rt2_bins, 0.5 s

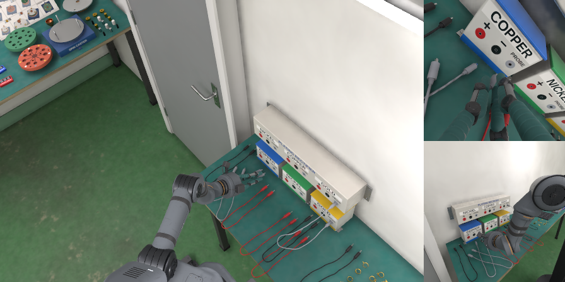R 419 -507 851, -4 -88 -47, -3 -47 88, 14. Base. Camera -430 100 2564, 53 -27 -80, -60 -79 -14

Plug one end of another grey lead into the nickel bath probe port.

0 109 127 205 128 128 141 255 128 128 128
